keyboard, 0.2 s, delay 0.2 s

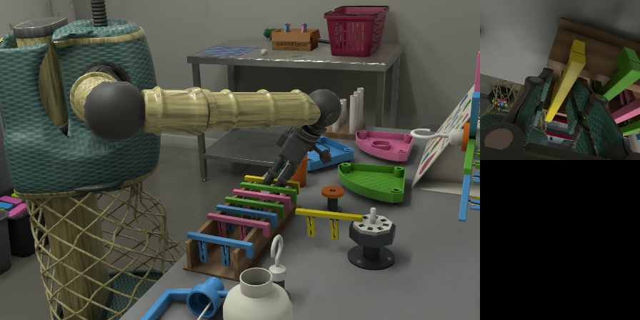R 65 546 1250, -47 86 20, -41 -1 -91, 30. Camera 615, -2 36 93, 100 5 0

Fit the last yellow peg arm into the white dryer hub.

> f1 x30
